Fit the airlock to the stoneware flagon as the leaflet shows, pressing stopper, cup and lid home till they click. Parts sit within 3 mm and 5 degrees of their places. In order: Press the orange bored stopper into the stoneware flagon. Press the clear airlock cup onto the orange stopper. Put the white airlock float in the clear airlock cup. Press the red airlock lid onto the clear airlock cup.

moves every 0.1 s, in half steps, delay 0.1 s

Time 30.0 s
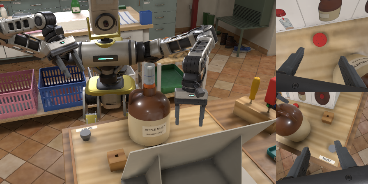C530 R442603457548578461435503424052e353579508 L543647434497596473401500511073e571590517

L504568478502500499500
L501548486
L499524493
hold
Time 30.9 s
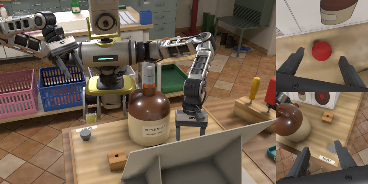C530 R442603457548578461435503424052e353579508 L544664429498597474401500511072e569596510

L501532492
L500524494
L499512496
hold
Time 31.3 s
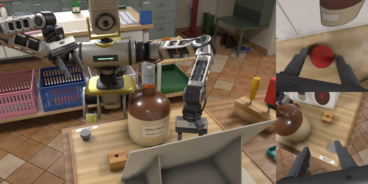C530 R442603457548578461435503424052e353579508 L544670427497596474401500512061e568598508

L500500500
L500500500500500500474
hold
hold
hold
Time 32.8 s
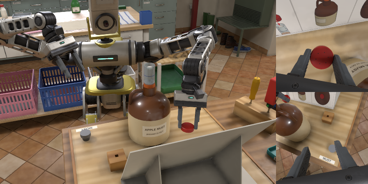C530 R442603457548579461435503424052e353579508 L541643433494594467401498511046e571589519

L487400540
L487402543498498501500
L484402543
L480404544503498500500
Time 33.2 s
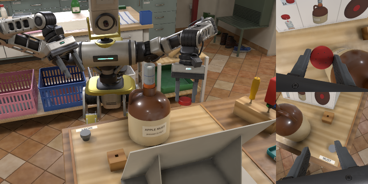C530 R442603457548579461435503424052e353579508 L539621443493593464401497511046e572583527

L470406542504496499500
L457410540506496498500
L439420534507498496500e458454491
L424434526509498498500e449454481
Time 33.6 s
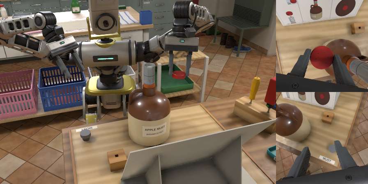C530 R442603457548579461435503424052e353579508 L532600452494594466400497508046e567574531

L412458515509496498500e439456476
L409476508509496498500e437462473
L428500502506498498500e458480473
L457518500504500499500e486500475
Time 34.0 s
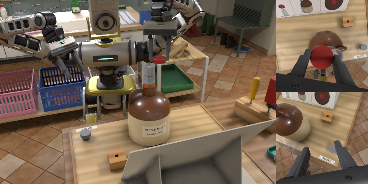C530 R442603457548579461435503424052e353579508 L514589457498596472400499506046e554564526

L483516499e500508484
Le500504494
hold
hold
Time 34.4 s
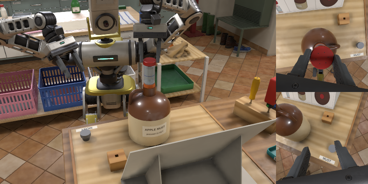C530 R442603457548579461435503424052e353579508 L508592457498597474400500506046e552565523

L500506500
L498512501
L498514501
L500514500
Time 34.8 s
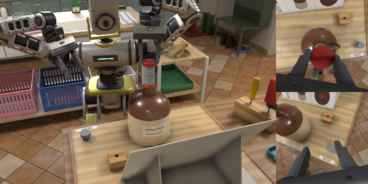C530 R442603457548578461435503424052e353579508 L508593457498596474400500506046e553565523

L500516500
L500516500
L500516500
L500518500
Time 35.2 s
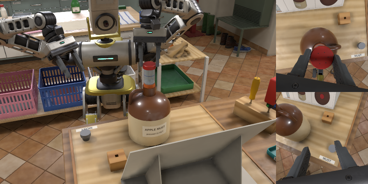C530 R442602458548578461435503424052e353579508 L508596457498596473400500506046e554566523

L500520500
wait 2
L500510500503500500500
L500502500500500500500
L500498500
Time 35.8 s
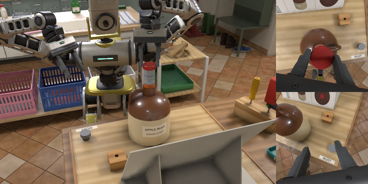C530 R442603458548578461435503424052e353579508 L508596457498596472400500506046e554566523

L500496500500500500513
hold
L498496501
hold
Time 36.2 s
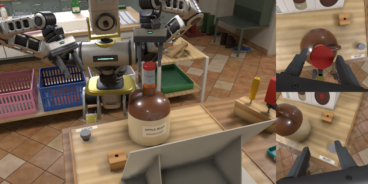C530 R442603457548578461435503424052e353579508 L508595457498596472400500506059e554566524

hold
hold
L500484503500500500511
L501468510
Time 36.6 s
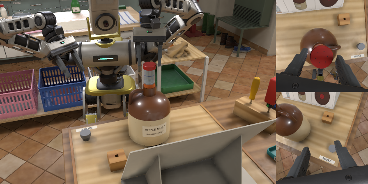C530 R442603457548579461435503424052e353579508 L508595457498596472400500506061e554566524

L503464524
L503468540
L501478562
L501488581e530504543
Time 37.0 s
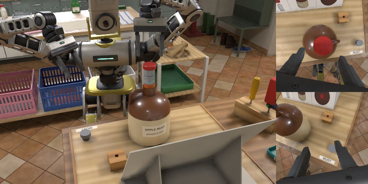C530 R442603457548579461435503424052e353579508 L508587464498596472400500506070e554564527

L504496587e534510545
L505504583e531512545
L502506567
L501506547
